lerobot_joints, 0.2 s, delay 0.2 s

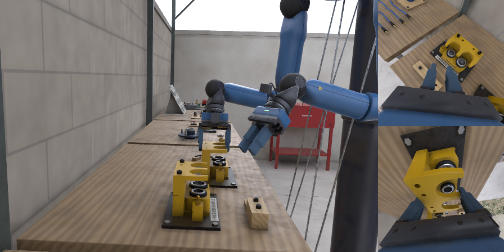R joints -7 -3 104 23 -89 -63, 451 -84 105, 14 41 -90, -95 32 -1, 84. L joints -10 -17 121 -21 -64 -151, 474 220 172, 67 21 -71, 29 -96 0, 25. Torso joints 831. Base. Camera 865 966 348, -29 -95 -15, -96 29 3
{"right_j1.pos": -6.6, "right_j2.pos": -2.5, "right_j3.pos": 103.7, "right_j4.pos": 23.3, "right_j5.pos": -89.2, "right_j6.pos": -62.9, "right_grip.pos": 89, "left_j1.pos": -10.0, "left_j2.pos": -16.9, "left_j3.pos": 121.4, "left_j4.pos": -21.1, "left_j5.pos": -64.4, "left_j6.pos": -150.9, "left_grip.pos": 27, "t1.pos": 830.8, "forward.pos": 0.0, "left.pos": 0.0, "turn_left.pos": 0.0}

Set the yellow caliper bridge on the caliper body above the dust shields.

{"right_j1.pos": -6.4, "right_j2.pos": -2.3, "right_j3.pos": 103.5, "right_j4.pos": 23.4, "right_j5.pos": -89.7, "right_j6.pos": -62.9, "right_grip.pos": 100, "left_j1.pos": -10.1, "left_j2.pos": -17.0, "left_j3.pos": 121.4, "left_j4.pos": -21.2, "left_j5.pos": -64.4, "left_j6.pos": -150.8, "left_grip.pos": 27, "t1.pos": 830.7, "forward.pos": -0.2, "left.pos": -0.1, "turn_left.pos": 0.0}
